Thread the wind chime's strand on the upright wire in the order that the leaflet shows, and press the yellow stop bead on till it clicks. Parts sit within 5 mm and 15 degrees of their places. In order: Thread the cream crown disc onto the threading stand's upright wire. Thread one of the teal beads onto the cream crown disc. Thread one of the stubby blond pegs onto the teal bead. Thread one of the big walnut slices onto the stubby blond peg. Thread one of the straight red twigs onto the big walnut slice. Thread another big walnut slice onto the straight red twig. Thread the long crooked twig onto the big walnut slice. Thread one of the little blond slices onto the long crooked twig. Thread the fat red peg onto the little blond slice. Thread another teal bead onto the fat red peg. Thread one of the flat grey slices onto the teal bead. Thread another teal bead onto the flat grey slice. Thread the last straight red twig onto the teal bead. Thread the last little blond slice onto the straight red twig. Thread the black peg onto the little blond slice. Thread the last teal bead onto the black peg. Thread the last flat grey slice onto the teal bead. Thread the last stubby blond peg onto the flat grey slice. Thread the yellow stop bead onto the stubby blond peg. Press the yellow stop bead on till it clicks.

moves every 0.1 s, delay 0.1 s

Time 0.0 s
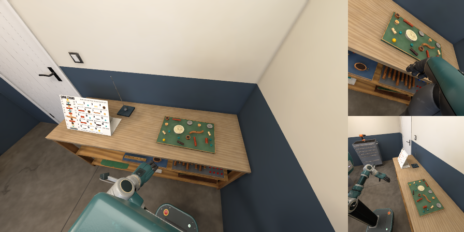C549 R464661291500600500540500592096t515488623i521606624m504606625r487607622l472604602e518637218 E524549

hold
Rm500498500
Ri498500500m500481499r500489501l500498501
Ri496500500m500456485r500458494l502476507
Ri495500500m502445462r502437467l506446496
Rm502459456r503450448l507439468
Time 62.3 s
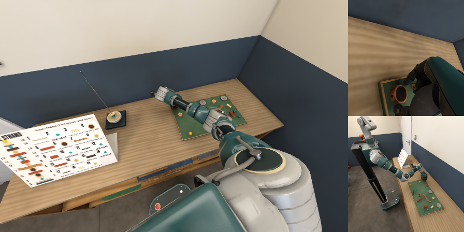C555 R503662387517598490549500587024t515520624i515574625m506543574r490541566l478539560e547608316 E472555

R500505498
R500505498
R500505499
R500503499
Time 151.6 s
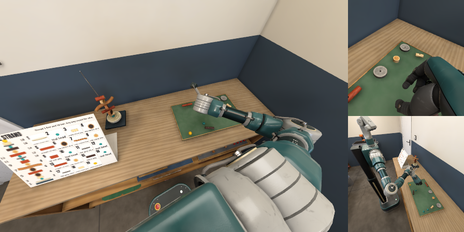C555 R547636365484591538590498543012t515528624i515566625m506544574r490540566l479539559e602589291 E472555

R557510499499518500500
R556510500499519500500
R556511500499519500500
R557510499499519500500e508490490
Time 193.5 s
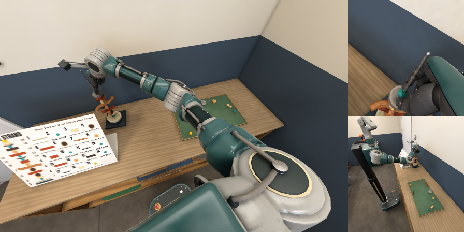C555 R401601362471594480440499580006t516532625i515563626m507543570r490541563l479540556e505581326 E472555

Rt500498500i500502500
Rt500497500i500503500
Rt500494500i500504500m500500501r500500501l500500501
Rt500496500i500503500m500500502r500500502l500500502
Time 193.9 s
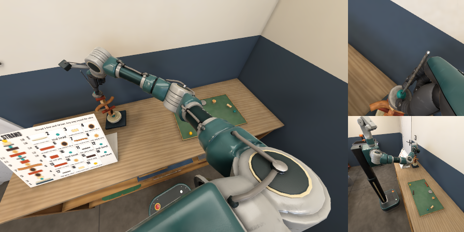C555 R401601362471594480440499580010t515529625i515565626m507543570r490541563l479540556e505581326 E472555

hold
R505496501m499500502r500500502
R517489508m499500502l500499501
R529487514500503500500
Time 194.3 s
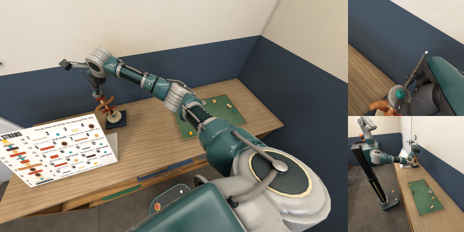C555 R402600363471594480440499580015t515526625i515568626m506543572r490541565l479540558e506581326 E472555

R535496513500509501500
R537508509500515500500t500497500i500503500m500500501l500500501
R539515507500519500500t500491500i500509500
R541517506500520500500t500486500i500514500
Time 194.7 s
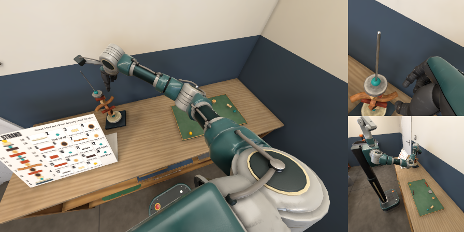C555 R416600368468594485453498588017t515524625i516570626m506543574r490541566l478539559e516584329 E472555

R543519506500520500500t500483500i500517500e535516498
R544519507500520500500t500482500i500517500e534514497
R544519507500520500500t500484499i500515499e531514495
R543519507500520500500e529514494
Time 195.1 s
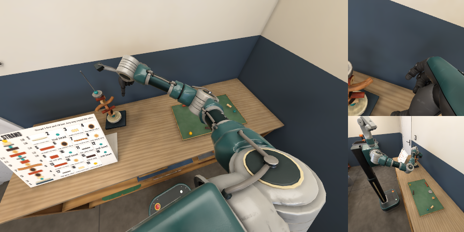C555 R434608372464593495480498598048t515504625i515591626m506543574r490541566l478539560e531590328 E472555

R542519507500520500500e527512493
R543519507500521500500e526511492
R543519507500521500500
R543519507500520500500
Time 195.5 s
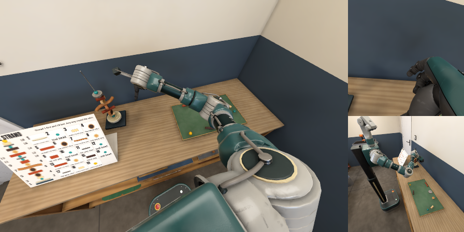C555 R451616376463593505509498600058t515497624i515597625m506543574r490541566l478539560e542596325 E472555

R543519507500520500500
R543519507500520500500
R542519506500520500500e520506492
R542518507500521500500e519504492
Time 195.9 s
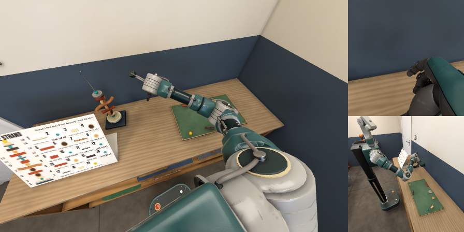C555 R469624380466593515537499593058t515497624i515597625m506543574r490541566l478539560e552600321 E472555

R542518507500521500500
R543518507500520500500
R543519507500520500500
R543519508500521500500
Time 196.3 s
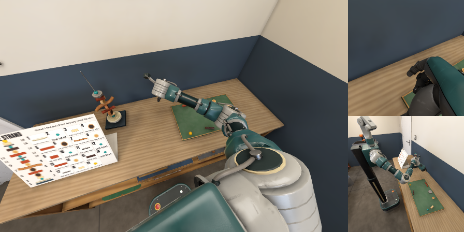C555 R487631383470592524562499579058t515497624i515597625m506543574r490541566l478539560e559603317 E472555

R542519507500521500500e511503493
R542519507500520499500e511502494
R543518508500520499500e510502494
R542518507500520500500e507504494
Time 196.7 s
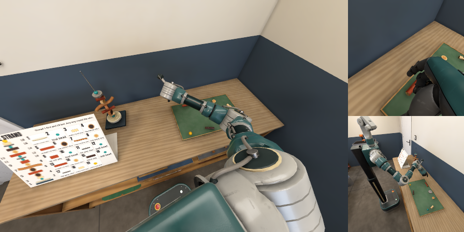C555 R505640387478593531582500557058t515497624i515597625m506543574r490541566l478539560e564604314 E472555

R541517507500521500500e505503495
R537520506500519500500
R529526505500515500500
R520531503500509500500
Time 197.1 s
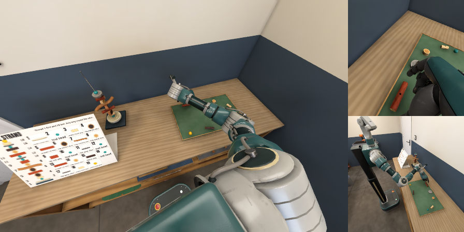C555 R521648391487593536594501533058t515497624i515597625m506543574r490541566l478539560e566605311 E472555

R510531501501504500500
R502524499
R499513498
R499503499
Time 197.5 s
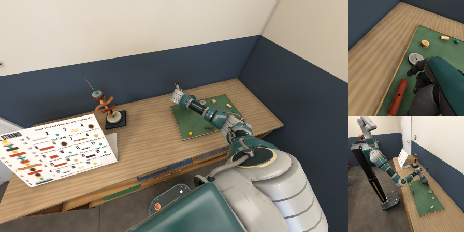C555 R525659392489592537596501527058t515497624i515597625m506543574r490541566l478539560e565609309 E472555

hold
hold
R500500499
R500502500
R500503501500501500500
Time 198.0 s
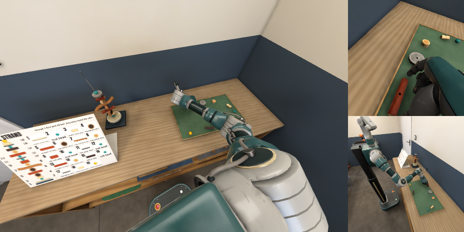C555 R525660392489592537596501528058t515497624i515597625m506543574r490541566l478539560e565609308 E472555

R500504502
R500504502
R500505501
R500505500
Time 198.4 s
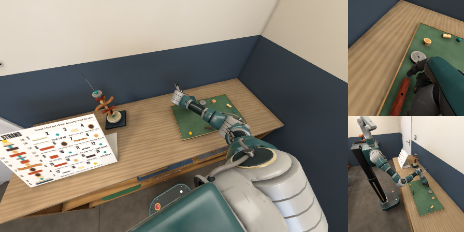C555 R525662393489592537596501527058t515497624i515597625m506543574r490541566l478539560e564610309 E472555

R500505499
R500505499
R500505499
R499505499
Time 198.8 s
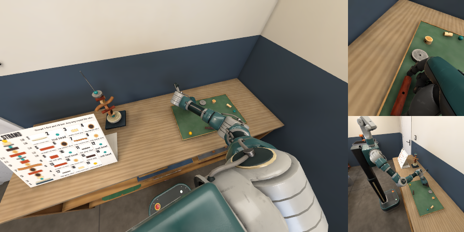C555 R525665393489592537596501527058t515497624i515597625m506543574r490541566l478539560e563610308 E472555

R499502498
R500499499
R500499499
hold
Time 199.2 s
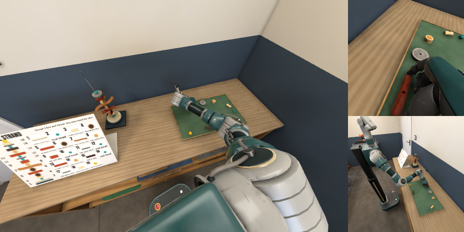C555 R525665393489592537596501527058t515497624i515597625m506543574r490541566l478539560e563611308 E472555

hold
Rt499500501
hold
Rt499504500i499495500
Rt500503500i500492501
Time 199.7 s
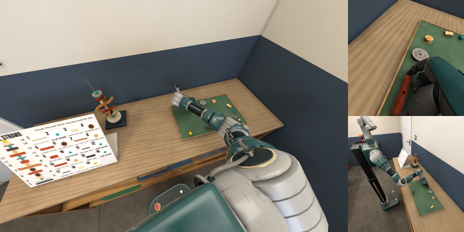C555 R525665393489592537596501527058t515497625i515597625m506543574r490541566l478539560e563611308 E472555

hold
Rt500504500i500493500
Rt500501500i500498500
Rt500506501i500494501m500500498r500500499l501500498
Ri500495501m500500497r500500497
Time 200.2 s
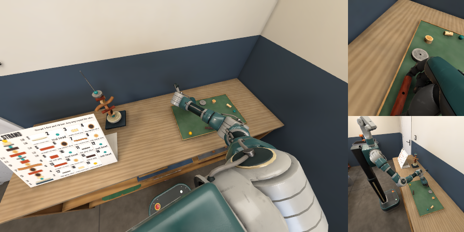C555 R525665393489592537596501527054t516498624i515591625m506543574r490541566l478539560e563611308 E472555

Rt500507501i500493501m500500497l501500497
R499500499i500493500m500500497r500500497
Rm500500497r499500497l500500498
hold
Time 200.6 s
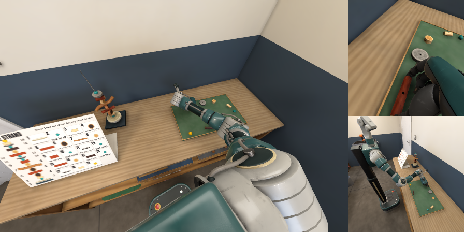C555 R525665393489592537596501527053t516499625i515590626m506543570r491540562l479539557e563611308 E472555

R499497499m500500497r500501498l500501498
R499483499
R497467498
R489459496500496500500
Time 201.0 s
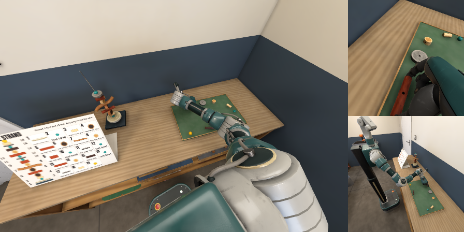C555 R525661393489592537596501527053t516499625i515590625m506543567r490541560l479540555e563610308 E472555

R478460493500491500500
R467462492500486500500e500491509
R461463490500484499500e496491510
R458463489500483500500e493491511
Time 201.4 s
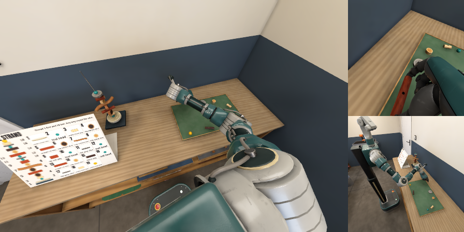C555 R515645391484592535592501540053t516499625i515590625m506543567r490541560l479540554e564607311 E472555

R457463488500483500500
R457463489500482500500
R457463489500482500500
R457463489500482500500
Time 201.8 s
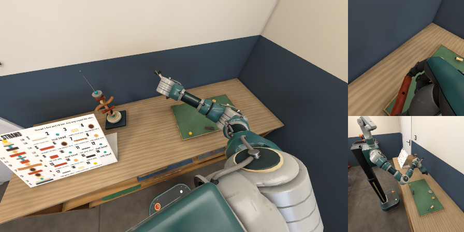C555 R498630386477592530579500561053t516499625i515590625m506543567r490541560l479540554e561604315 E472555

R457463489500483500500e483489514
R457463489500483501500e481487514
R457462489501483501500e479487514
R457463489501483500500
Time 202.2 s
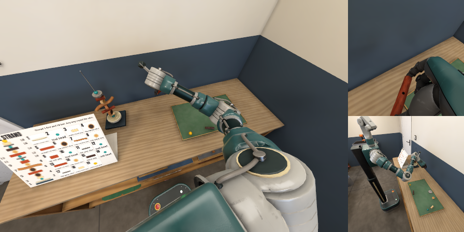C555 R480615382470592524562500578053t516499625i515590625m506543567r490541560l479540554e553600321 E472555

R457463489500482500500
R457463489500482500500
R458463489500483501500
R457463489500483501500e473481511
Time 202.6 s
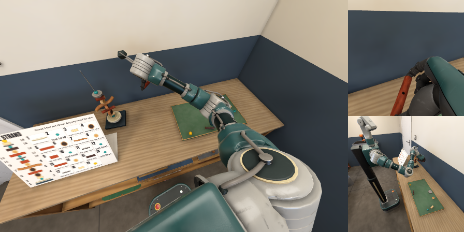C555 R463600377465592516541499591053t516499625i515590625m506543567r490541560l479540554e543594326 E472555

R457462489500483500500e472478511
R457462489501483500500e471477509
R457463489501483500500
R457463489500483501500t499506500m500501499r499501499l500500499
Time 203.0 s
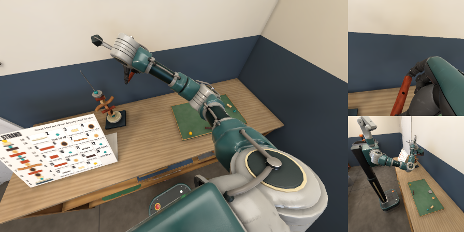C555 R445585373462592508518499598053t516499625i515590625m506543567r490541560l479540554e531586330 E472555

R457463489500482501500
R457463489500482500500
R457464489501483500500
R459470489501484501500
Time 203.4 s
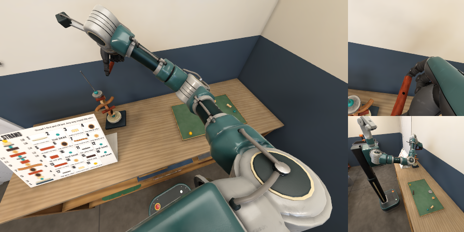C555 R428571369462592498492499600053t515499624i515590625m506544566r490542559l478540554e517576331 E472555

R460479489501484501500
R456491488500484500500
R452502487500485500500e470487490
R459510489500490501500
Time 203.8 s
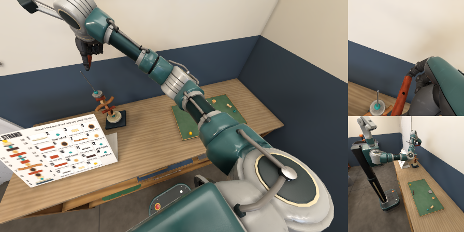C555 R410564364463592489470499595053t515499624i515590625m506544566r490542559l478540554e505567330 E472555

R472513492501494501500
R487510496
hold
hold
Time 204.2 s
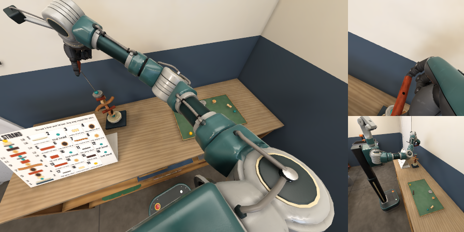C555 R400568362464592487462498593053t515499624i515590625m506544566r490542559l478540554e498566326 E472555

hold
Rt501507501
R500502498502500499500
R499504498503500498500
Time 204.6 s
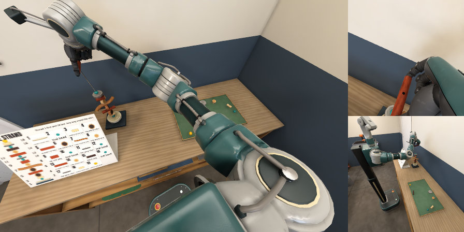C555 R400568362463592487462498593053t515499624i515590625m506544566r490542559l478540554e498567326 E472555

R499505498
R499505498
R500505498
R500505499
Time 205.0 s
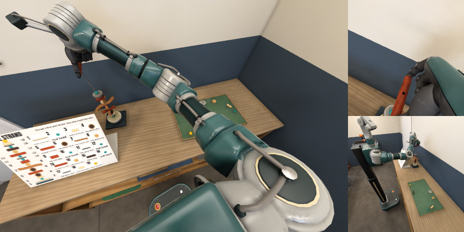C555 R400570362465593489462497593053t515499624i515590625m506544566r490542559l478540554e498567326 E472555

R500505499
R500506498
R500506498
R500505498
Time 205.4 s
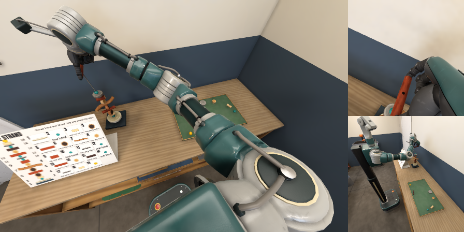C555 R400573362465593489463497593053t515499624i515590625m506544566r490542559l478540554e498569326 E472555

hold
hold
hold
R499510499
R499522499
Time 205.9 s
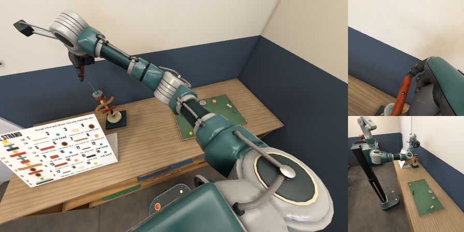C555 R401574362465593489463496593053t515499624i515590625m506544566r490542559l478540554e499570326 E472555

R499535499
R499538499
R500538498
R500532498
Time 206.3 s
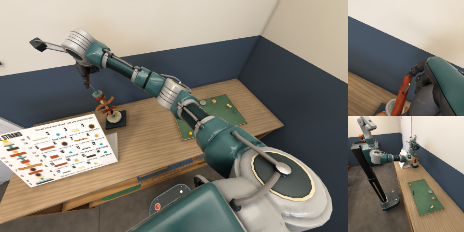C555 R400586362465593489462497593053t515499624i515590625m506544566r490542559l478540554e500577325 E472555

R500524499
R500517499t500505500i500496500e503507499
R500509499t500502500i500499500e502502501
R500504499t500499500i500501500
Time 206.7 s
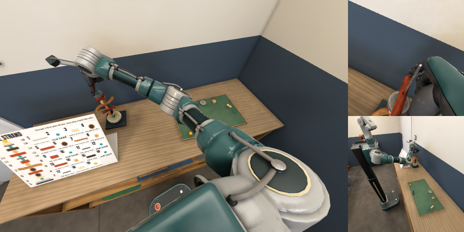C555 R400596362465593489463497593053t515499624i515590625m506544566r490542559l478540554e502583324 E472555

Ri500501500
R499500498t500498500i500502500
Rt500498500i500503500
Rt500496500i500504500
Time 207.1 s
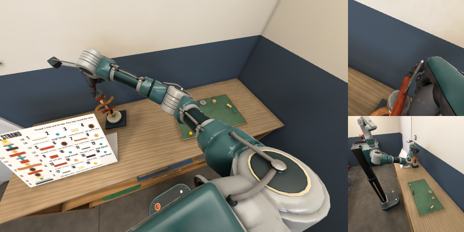C555 R400597362465593489463496593056t515497624i515591625m506544566r490542559l478540554e503583324 E472555

Rt500498500i500505500m500500502r500499501l500500501
Rt500501500i500504500m500499505r500498503l500500503
R505496500m500500506r500499505
R518489503m500500505l500500503
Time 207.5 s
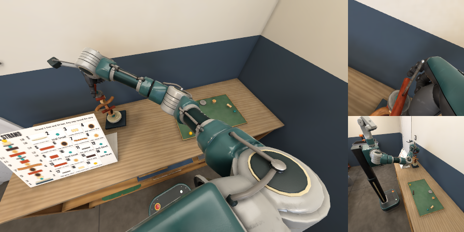C555 R400597362465593489463496593061t515494624i515597625m506544568r490541560l478540555e503583324 E472555

R533488508500501499500m500500503r500500502
R544496510500503496500m500500502r500500502l500500502
R549508510500505494500t500506500i501495500r500500502l501499502
R551514510500506493500t500511500i501489500m500500501
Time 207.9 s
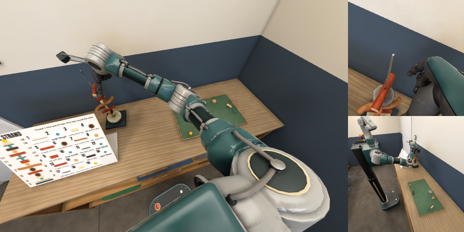C555 R412594365467594490464497593060t515496624i515598625m506544573r490540564l478540558e511584327 E472555

R551517510500506492500t500513500i500488500e537506505
R551517510500505492500t500513500i500488500
R551517510500505492500t500512500i500487500
R552517510500506492500t500511500i500488500
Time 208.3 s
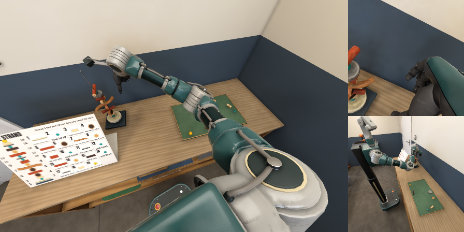C555 R433601370476597493472500596040t515509624i515584625m506544574r490541566l479539559e526587329 E472555

R552517510500506492500t500510500i500490500
R551517510500506492500i500495500
R551517510500506492500t500502500i500497500e536500497
R551517510500506492500t500498500i500499500
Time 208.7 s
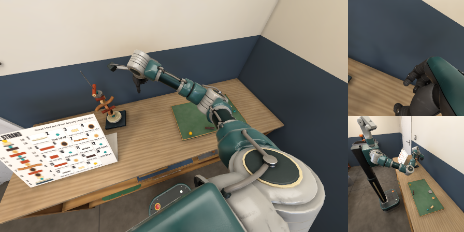C555 R454608375485599495480502598021t515522624i515572625m506544574r490541566l479539559e541590328 E472555

R552517511500506492500t500503499i500494499m500500499r500500499l500500499
R551517510500505492500t500499500i499500500m500500501r500499500l501500500
R551517510500505492500t500504499i500496499m500500499r500500499
R551517510500506492500t500501500i500502500m500500501r500500501l500500501
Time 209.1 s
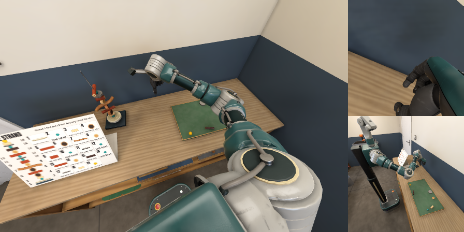C555 R476616380496600496489504599018t515523624i515568625m506543574r490540565l479539559e555590326 E472555

R552517511500506492500
R552517511500506493500e530493491
R552517511500506493500
R551517510500506492500
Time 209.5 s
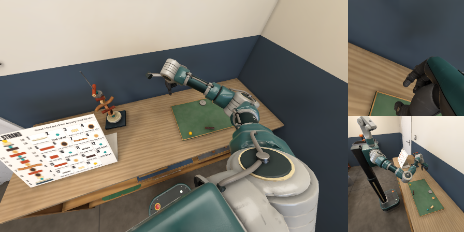C555 R497623385506600495497505600018t515524624i516570625m506543575r490540566l478539560e568589322 E472555

R551517510500506492500
R551517511501506492500
R552517511501506492500
R551517510500506493500
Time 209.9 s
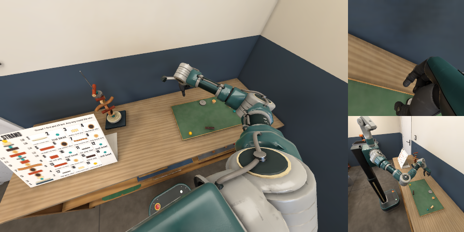C555 R519630390516599495506504600018t515524624i516570625m506543575r490540566l478539560e577586318 E472555

R551517510500506493500
R552516511500506492500
R552517511501505492500e512493494
R551517511501505492500
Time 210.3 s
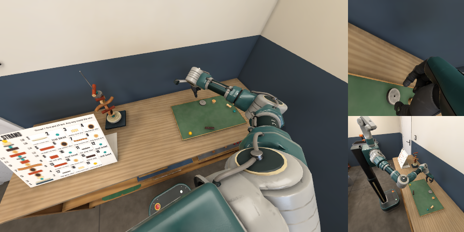C555 R540638394525596492515504599018t515524624i516570625m506543575r490540566l478539560e584585314 E472555

R552517510501506493500
R552517510500506493500
R548519510500506493500
R539527508500504494500
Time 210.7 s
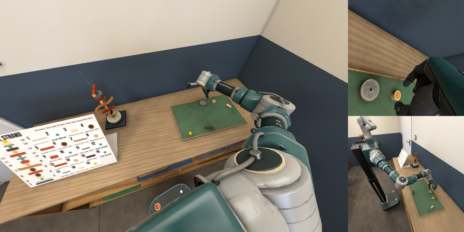C555 R562645399534593490523501597018t515524624i516570625m506543575r490540566l478539560e587583312 E472555

R527532505501503495500
R514532501
R503525499
R499513498
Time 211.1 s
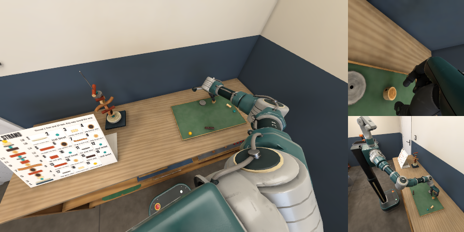C555 R574657402540591488528500596018t515524624i516570625m506543575r490540566l478539560e584587312 E472555

hold
hold
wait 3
R499498500
hold
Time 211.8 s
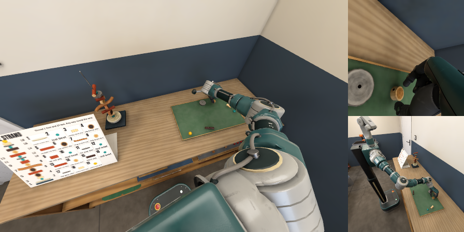C555 R574661402540591489528499596018t515524624i516570625m506543575r490540566l478539560e583589312 E472555

R499498499
hold
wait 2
R501501499
R502503499
